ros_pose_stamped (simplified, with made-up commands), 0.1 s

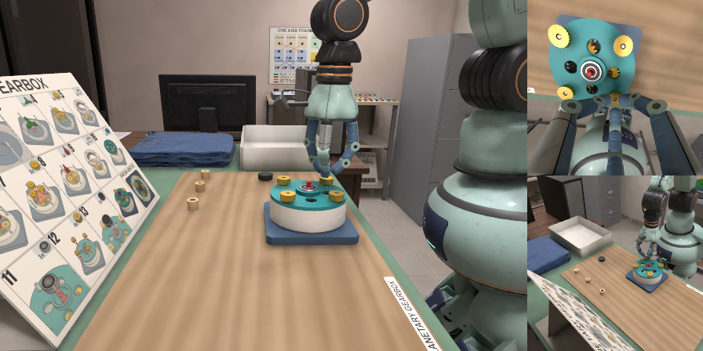R 284 109 106, 0 0 -100, -17 -99 0, 14, tips 0 -15 146, 13 7 146, -13 7 146. Base. Camera 286 726 288, 18 -93 -31, -98 -19 1
pose: {position: {x: 0.2843, y: 0.1087, z: 0.1058}, orientation: {x: -0.996, y: 0.084, z: -0.002, w: 0.001}}
gripper: {position: 0.0138}
thumb: {thumb_x: 0.0000, thumb_y: -0.0152, thumb_z: 0.1461}
index: {index_x: 0.0127, index_y: 0.0072, index_z: 0.1456}
middle: {middle_x: -0.0130, middle_y: 0.0074, middle_z: 0.1458}
base: {forward: 0.0000, left: 0.0000, turn_left: 0.000}

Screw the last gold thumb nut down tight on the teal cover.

pose: {position: {x: 0.2842, y: 0.1087, z: 0.1089}, orientation: {x: -0.996, y: 0.084, z: 0.004, w: 0.001}}
gripper: {position: 0.0333}
thumb: {thumb_x: 0.0000, thumb_y: -0.0262, thumb_z: 0.1471}
index: {index_x: 0.0227, index_y: 0.0132, index_z: 0.1466}
middle: {middle_x: -0.0220, middle_y: 0.0134, middle_z: 0.1468}
